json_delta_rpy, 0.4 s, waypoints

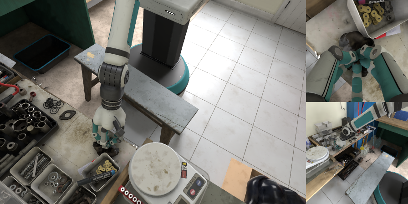R 792 248 658, 47 16 -87, 5 -99 -15, 3, tips 0 -7 142, 10 -5 144, 7 8 144, -6 9 144, -9 -5 144. Camera 924 451 1259, -51 -22 -83, -52 85 9

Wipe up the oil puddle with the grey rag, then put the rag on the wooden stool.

{"arm": {"position": {"x": -17.2, "y": 18.8, "z": 0.0}, "rotation": {"roll": 0.0, "pitch": -0.1, "yaw": 0.2}, "grip": 0.14, "thumb": {"thumb_x": 0.0, "thumb_y": 18.9, "thumb_z": -15.2}, "index": {"index_x": -30.6, "index_y": 11.9, "index_z": -27.8}, "middle": {"middle_x": -20.8, "middle_y": -26.5, "middle_z": -28.7}, "ring": {"ring_x": 19.6, "ring_y": -27.5, "ring_z": -28.7}, "little": {"little_x": 31.6, "little_y": 12.8, "little_z": -28.8}}}
